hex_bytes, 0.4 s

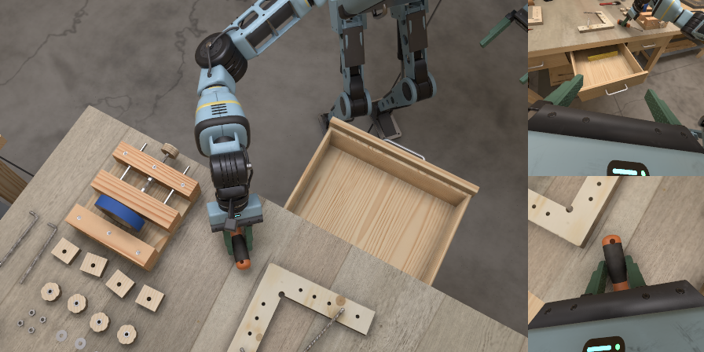R -67 1168 290, 7 83 -55, -97 -7 -23, 33. L 509 989 655, -71 49 -51, -53 11 84, 110. Camera 1340, -1 93 37, 100 1 0

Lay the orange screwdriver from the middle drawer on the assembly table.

7CC801855800800800FFF800800800800800800000
